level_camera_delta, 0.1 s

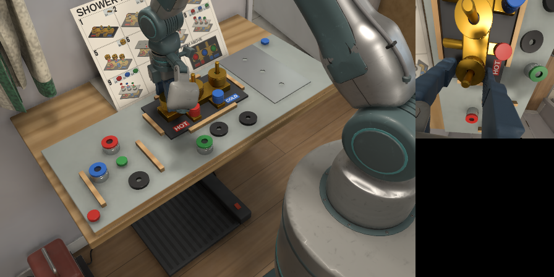R -119 692 770, 0 100 0, 47 0 -88, 55. Camera 773, -3 73 68, 100 4 0

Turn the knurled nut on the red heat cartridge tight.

R511500510500440500500
